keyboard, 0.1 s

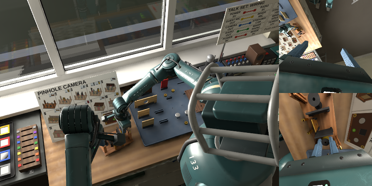R -108 1150 701, -2 100 -1, -51 0 86, 23. L -140 659 299, 0 100 0, -28 0 -96, 110. Base. Camera 1226, -1 77 63, 100 2 0

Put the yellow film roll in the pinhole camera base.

R> z15
